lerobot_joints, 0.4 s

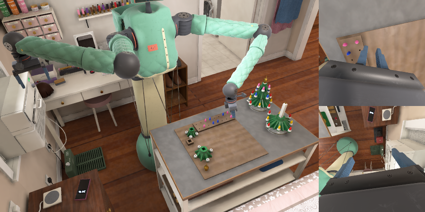R joints 103 10 68 118 69 101 48, 290 -751 1394, 0 0 -100, 0 -100 0, 110. L joints 80 56 -109 120 59 -76 132, 627 281 899, 13 17 -98, 85 -52 2, 24. Torso joints 817. Base. Camera 1425 -605 1977, -70 31 -65, 47 88 -9
{"right_j1.pos": 103.1, "right_j2.pos": 9.7, "right_j3.pos": 68.0, "right_j4.pos": 118.3, "right_j5.pos": 69.2, "right_j6.pos": 100.9, "right_j7.pos": 47.6, "right_grip.pos": 100, "left_j1.pos": 79.5, "left_j2.pos": 55.5, "left_j3.pos": -109.1, "left_j4.pos": 120.5, "left_j5.pos": 58.7, "left_j6.pos": -76.2, "left_j7.pos": 131.5, "left_grip.pos": 22, "t1.pos": 817.1, "forward.pos": 0.0, "left.pos": 0.0, "turn_left.pos": 0.0}

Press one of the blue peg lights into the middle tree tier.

{"right_j1.pos": 103.1, "right_j2.pos": 9.7, "right_j3.pos": 68.0, "right_j4.pos": 118.3, "right_j5.pos": 69.2, "right_j6.pos": 100.9, "right_j7.pos": 47.6, "right_grip.pos": 100, "left_j1.pos": 74.8, "left_j2.pos": 53.0, "left_j3.pos": -106.8, "left_j4.pos": 122.2, "left_j5.pos": 64.8, "left_j6.pos": -71.6, "left_j7.pos": 137.4, "left_grip.pos": 22, "t1.pos": 817.1, "forward.pos": 0.0, "left.pos": 0.0, "turn_left.pos": 0.0}
